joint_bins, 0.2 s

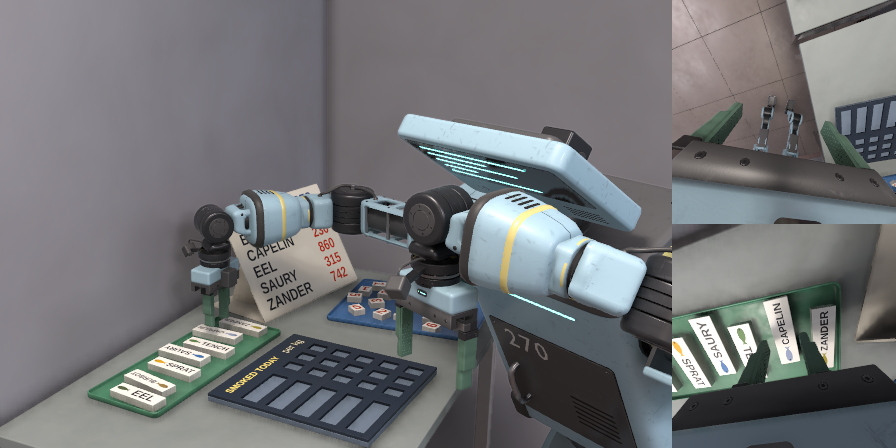R joints 4 90 23 81 90 -89 -127, 395 -666 54, 0 -1 -100, -88 -47 1, 42. L joints 145 23 -89 102 -63 96 -100, 428 62 249, 0 0 -100, 0 -100 0, 110. Torso joints 393. Base. Camera 1109 813 741, -55 -79 -28, -82 57 0

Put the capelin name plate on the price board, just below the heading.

127 129 126 127 129 131 127 97 128 128 128 128 128 128 128 255 128 128 128 128
